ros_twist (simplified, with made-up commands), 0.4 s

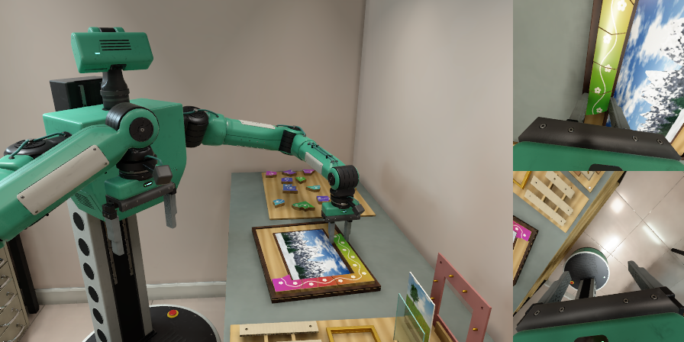R 448 -225 293, 0 -1 -100, 0 -100 1, 110. L 575 386 31, -1 0 -100, -71 -71 0, 38. Base. Camera 981 -581 638, -57 75 -35, 80 60 -1

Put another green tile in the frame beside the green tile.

right_twist: {linear: {x: 0.000, y: 0.000, z: 0.000}, angular: {x: 0.00, y: 0.00, z: 0.00}}
right_gripper: {position: 0.110}
left_twist: {linear: {x: 0.001, y: 0.001, z: 0.001}, angular: {x: 0.00, y: 0.00, z: 0.00}}
left_gripper: {position: 0.051}
cmd_vel: {linear: {x: 0.000, y: 0.000}, angular: {z: 0.000}}
